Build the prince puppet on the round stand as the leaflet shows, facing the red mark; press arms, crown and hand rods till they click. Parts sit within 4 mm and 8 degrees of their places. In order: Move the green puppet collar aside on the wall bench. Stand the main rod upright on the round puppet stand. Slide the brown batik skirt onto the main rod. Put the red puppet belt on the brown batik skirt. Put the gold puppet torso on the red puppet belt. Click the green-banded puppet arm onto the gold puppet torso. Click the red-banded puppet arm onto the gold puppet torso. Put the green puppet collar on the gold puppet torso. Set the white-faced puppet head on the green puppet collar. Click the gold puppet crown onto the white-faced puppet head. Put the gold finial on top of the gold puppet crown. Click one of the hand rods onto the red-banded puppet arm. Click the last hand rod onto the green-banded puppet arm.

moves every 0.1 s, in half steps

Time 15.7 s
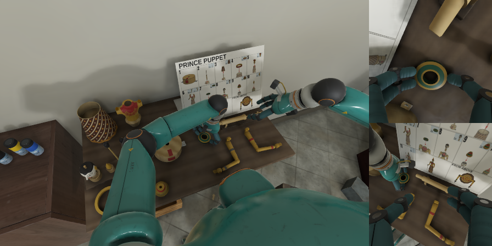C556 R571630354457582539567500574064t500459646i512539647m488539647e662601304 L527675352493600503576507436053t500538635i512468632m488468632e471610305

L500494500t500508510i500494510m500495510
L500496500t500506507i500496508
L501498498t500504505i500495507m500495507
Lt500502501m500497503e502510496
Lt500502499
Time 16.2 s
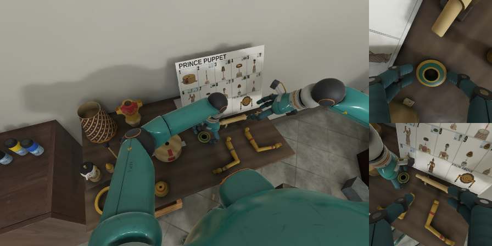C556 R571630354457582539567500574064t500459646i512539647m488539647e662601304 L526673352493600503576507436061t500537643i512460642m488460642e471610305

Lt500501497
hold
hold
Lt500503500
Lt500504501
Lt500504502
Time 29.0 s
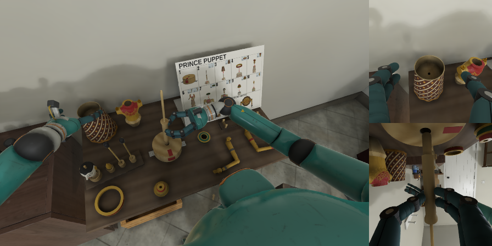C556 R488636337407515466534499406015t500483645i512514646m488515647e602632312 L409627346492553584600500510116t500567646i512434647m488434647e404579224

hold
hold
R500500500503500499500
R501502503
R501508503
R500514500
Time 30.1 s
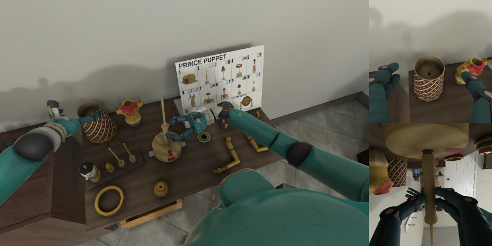C556 R488644338407515466534500406015t500483645i512514646m488515647e601634311 L409627346492553584600500510116t500567646i512434647m488434647e404579224

R500516500
R499508502
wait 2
Rt500510496i500492497m500490496
Rt500504499i500497499m500497499
Rt500499500i500501500m500501500
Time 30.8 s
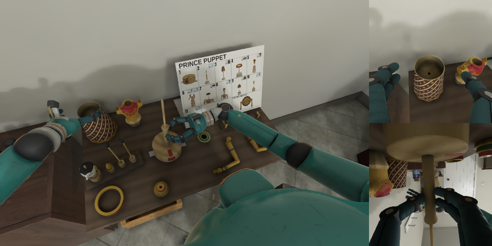C556 R488645338407515466534500406016t500482645i512514646m488515647e600635310 L409627346492553584600500510116t500567646i512434647m488434647e404579224

Rt500498500i500502500m500502500
Rt500497500i500504500m500503500
Rt500496500i500504500m500504500
Rt500494500i500507500m500507500
Rt500497500i500506500
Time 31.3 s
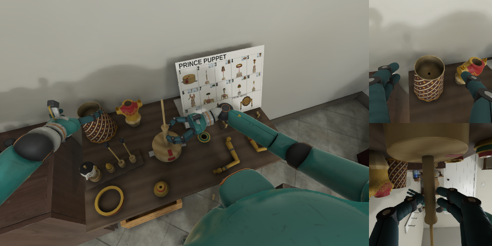C556 R488646338407516466534500406027t500476645i512520647m488521647e600635310 L409627346492553584600500510116t500567646i512434647m488434647e404579224

Rt500498500
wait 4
Lt500502500i500498500m500498500
Lt500505500i500495500m500495500
Lt500507500i500493500m500493500
Lt500506500m500494500
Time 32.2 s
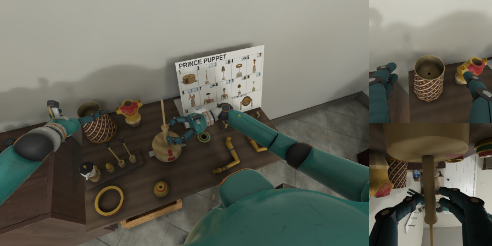C556 R488645338407515466534500406031t500476645i512523647m488524647e600635310 L409627346492553584600500510126t500574645i512427646m488427647e404579224

Li500497500
hold
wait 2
R520496506 L501514498t500495500i500505500m500505500
R540492514t500498500i500502500m500502500 L502528496
R555490520502500496500 L500540504t500495500i500505500m500505500
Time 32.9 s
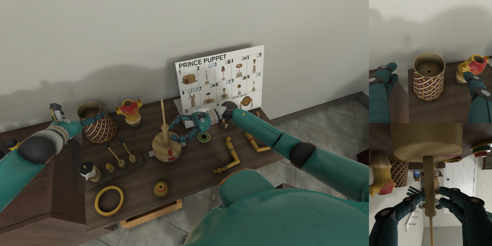C556 R494644340407516466534500406032t500475645i512524647m488524647e603634310 L409631345492553584600500510123t500571646i512431647m488430647e404582224

R564486520507500490500 L498546512502502501500t500496500i500504500m500504500
R570484514514500482500e565480513 L497538519t500499501i500502501m500501501
R571482503517500475500 L498526517t500495501i500504501m500504501
R578478493519500472500 L500512509t500501500i500501500m500500499
R583476487519500472500 L501502503t500497500i500503500m500503500
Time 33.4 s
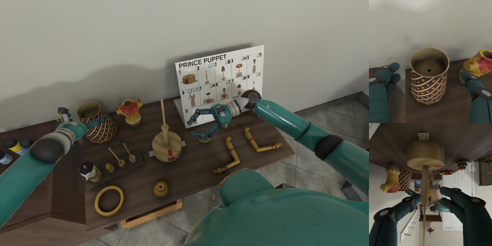C556 R512640341412536470534506406035t500474645i512525647m488526647e622627314 L408638349493552585600500509115t500567647i512435647m488434648e405591227

R589474481519500472500 Lt500501499i500499499m500500499
R591474477520498474500 Lt500498500i500501500m500501500
R592472475520498474500 Lt500501499i500499499m500499499
R593472474518500473500 Lm500499500
R588472474518500473500
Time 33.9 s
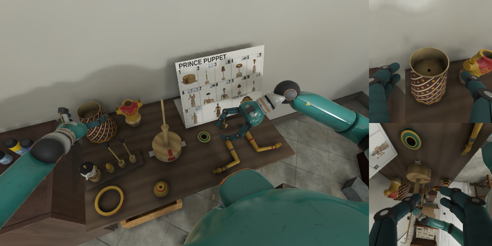C556 R539633334426564481537515408035t500474645i512525647m488526647e646612313 L408638349492552585600500509116t500567645i512435646m488434647e405591227

R584476473518498473500 Li500499500
R573478477518498473500
R559480481517500475500
R540486487512500481500
R524492492509500487500
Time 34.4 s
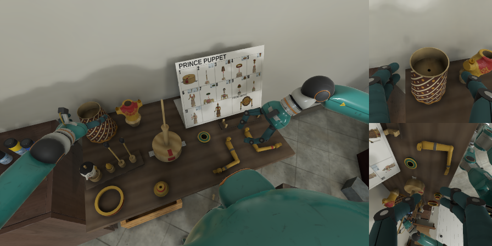C556 R556629329441581492541521411035t500474645i512525647m488526647e659597310 L408638349492552585600500509117t500567645i512434647m488434647e405591227

R511496497
hold
hold
L497508514
L494516529
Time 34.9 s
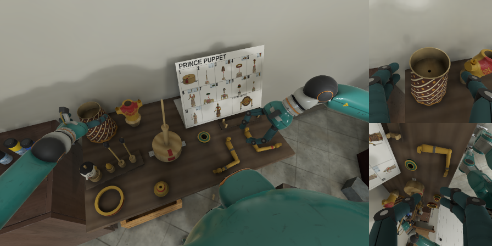C556 R557628328443582493542521412035t500474645i512525647m488526647e659595310 L408640351492552585600500509117t500567645i512434647m488434647e405592228

L495518536498500499500
L494518533t500495500i500504500m500504500
L497516528t500494500i500505500
L498514521i500505500m500504500
L498508512t500497500i500505500m500504500
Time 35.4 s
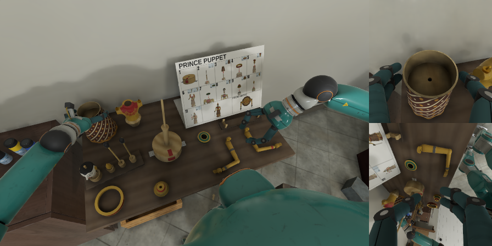C556 R556628328443582493542521412035t500474645i512525647m488526647e659595310 L407644359493553584600500509106t500562645i512439647m488438647e406597236

Li500505500m500504500
Lt500499500i500505500m500504500
Lt500498500i500505500m500504500
Lt500497500i500505500m500504500
Lt500496500i500505500m500504500
Li500505500m500504500
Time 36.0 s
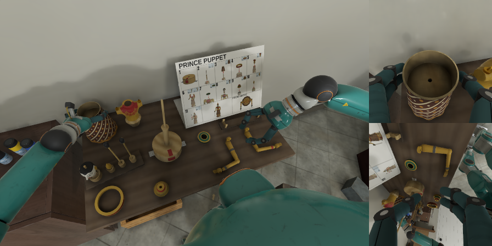C556 R556628328443582493542521412035t500474645i512525647m488526647e659595310 L407644359493553584600500509095t500558645i512447646m488445647e406597236

Lt500497500i500505500m500504500
Lt500497500i500505500m500505500
Lt500496500i500505500
Lt500496500i500505500m500505500
Lt500499500i500501500m500501500
Lt500495500i500504500m500504500
L500498500t500490500i500507500m500507500
L500486500t500487500i500509500m500509500
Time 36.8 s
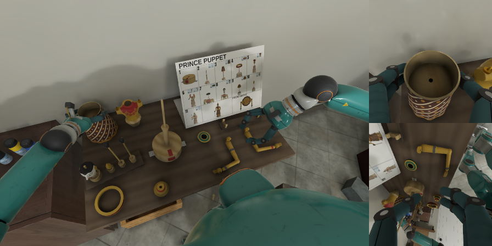C556 R556628328443582493542521412035t500474645i512525647m488526647e659595310 L407644359493553584600500509087t500554645i512452646m488449646e406597236

L500472500t500489501i500509500
L500468500t500487501i500512500m500511500
L500472500
L500482500t500487500i500511500m500511500
hold
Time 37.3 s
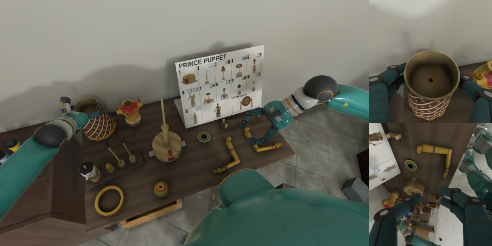C556 R556628328443582493542521412035t500474645i512525647m488526647e659595310 L407637359492553584600500509085t500553646i512454647m488450646e405592236

hold
hold
L486486493
L475468483
L480442474
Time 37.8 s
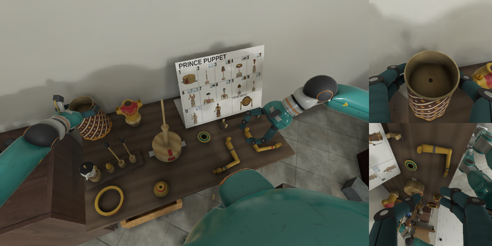C556 R556628328443582493542521412035t500474645i512525647m488526647e659595310 L404632356492553584600500509085t500553645i512453647m488450646e404588234

L496422469
R502500501 L517412468500504500500
L531412471500508500500
L537424476498514499500
L539436482498518499500
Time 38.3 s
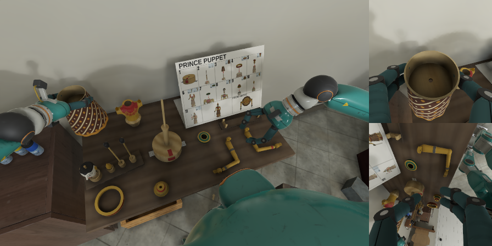C556 R557628329443582493542521412035t500474645i512525647m488526647e659595310 L409611349497553585600500503085t500553645i512453647m488450646e405560228

L538444484498520499500
L537448485500518500500e532414499
L537446485500516500500e523446490
L540446487501516498500
L550440486501520498500
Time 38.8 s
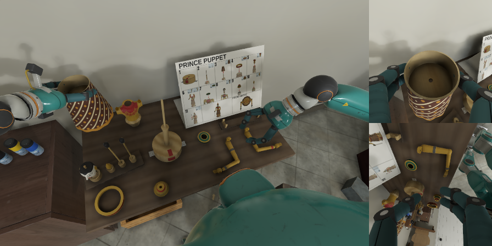C556 R557628329443582493542521412035t500474645i512525647m488526647e659595310 L419596345511553584599500487085t500553645i512453647m488450646e412540225

L560430484500522500500
L567424483500524500500
L570426482498524499500
L574428484498526499500
L574432487500526500500
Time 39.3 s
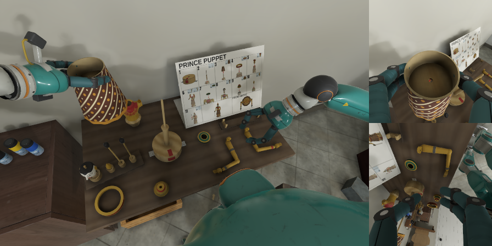C556 R557628329443582493542521412035t500474645i512525647m488526647e659595310 L440574340531553579593500463085t500553645i512453647m488450646e414537220

L576434488501526498500
L578436489501526498500
L584440490500528500500
L586448490500528500500
L586458495501530498500
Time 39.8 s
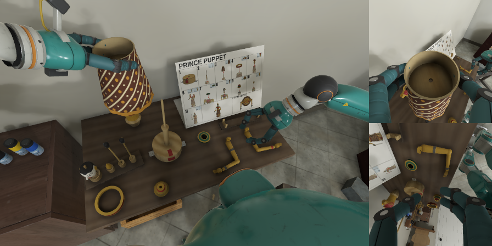C556 R557628329443582493542521412035t500474645i512525647m488526647e659595310 L461560337548553570582500443085t500553645i512453647m488450646e410544226

L587468498501534498500
L580488501500536500500
L571510505502536501500
L553538507501528498500
L531560505501520498500
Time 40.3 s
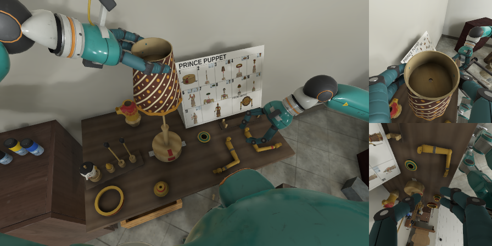C556 R557628329443582493542521412035t500474645i512525647m488526647e659595310 L482561337568552551560500420085t500553645i512453647m488450646e406562249

L512572502501510498500
L503572499e496518482
L501572498e497510480
L500570500500500500500
L497562501
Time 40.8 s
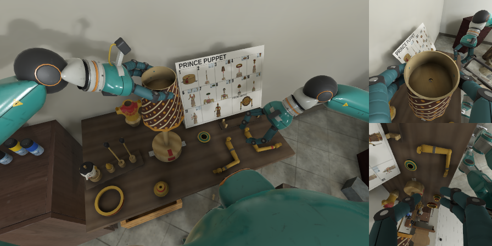C556 R557628329443582492542521411035t500474645i512525647m488526647e659595310 L483581337570552549558500418085t500553645i512453647m488450646e405568247

L498544499
L500526500
L501510498
hold
L500500500
hold
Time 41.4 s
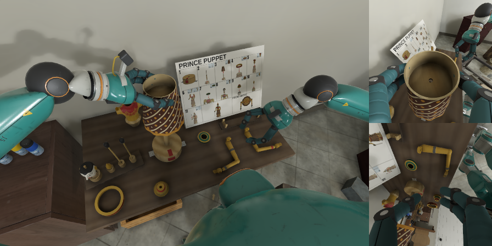C556 R557628329443582493542521412035t500474645i512525647m488526647e659595310 L483586337570552549558500418085t500553645i512453647m488450646e404570245

L499500502
L501502503499500502500
L501504503
L501504503
L499508502
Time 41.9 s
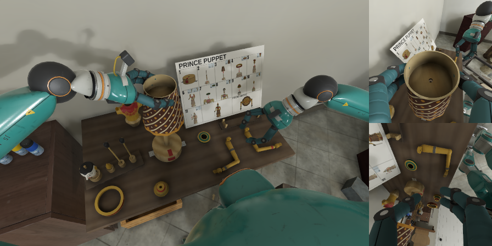C556 R557628329443582493542521412035t500474645i512525647m488526647e659595310 L483587338569553549558500418085t500553645i512453647m488450646e404571246

L500512500
L500514500
L500516500
L501526498
L501536498
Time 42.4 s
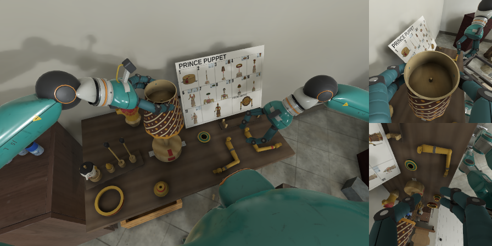C556 R557628329443582493542521412035t500474645i512525647m488526647e659595310 L483593338569553549558500418085t500553645i512453647m488450646e404572246

L500544500
L500550500
L500554500
L500552500
L500552500
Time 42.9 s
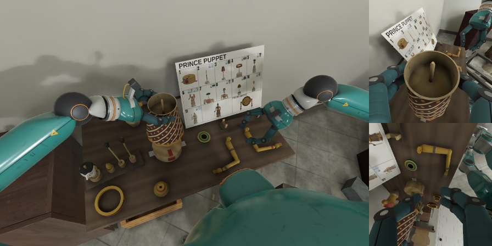C556 R557628329443582493542521412035t500474645i512525647m488526647e659595310 L483607338569553549558500418085t500553645i512453647m488450646e404578245

L500552500
L500552500
L500554500e501520498
L500548500
L501544498
